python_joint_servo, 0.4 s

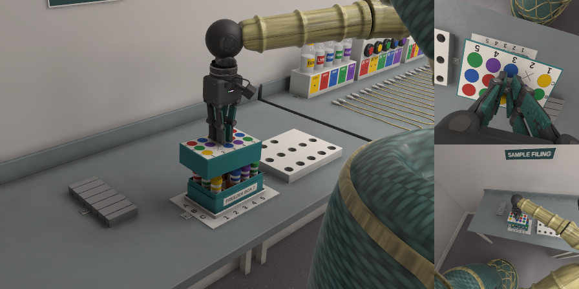R joints 119 33 73 108 -67 -82 -121, 669 -40 190, 0 1 -100, -18 98 1, 11. Torso joints 558. Base. Camera -213 491 669, 77 -46 -44, -50 -87 3
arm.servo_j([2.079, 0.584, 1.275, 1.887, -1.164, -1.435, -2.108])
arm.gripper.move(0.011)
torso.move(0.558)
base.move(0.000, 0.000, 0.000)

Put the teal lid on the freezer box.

arm.servo_j([2.066, 0.614, 1.266, 1.888, -1.187, -1.442, -2.179])
arm.gripper.move(0.000)
